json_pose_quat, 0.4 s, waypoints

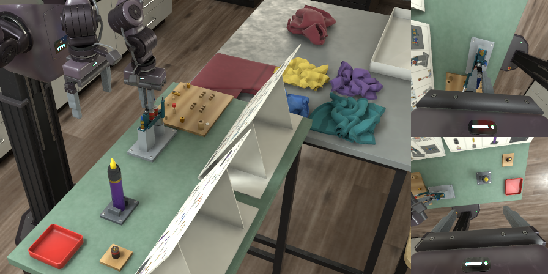R 442 -289 328, 0 0 -100, 0 -100 0, 110. L 436 -47 158, -1 3 -100, -99 -16 0, 10. Base. Camera 1134 -1083 1047, -34 69 -63, 90 44 0
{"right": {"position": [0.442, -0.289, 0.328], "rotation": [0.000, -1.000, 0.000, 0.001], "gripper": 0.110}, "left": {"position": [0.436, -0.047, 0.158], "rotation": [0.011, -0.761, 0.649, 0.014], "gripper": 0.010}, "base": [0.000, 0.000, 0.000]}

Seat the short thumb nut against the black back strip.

{"right": {"position": [0.442, -0.290, 0.328]}, "left": {"position": [0.434, -0.048, 0.159], "rotation": [0.035, -0.764, 0.643, 0.043], "gripper": 0.001}}
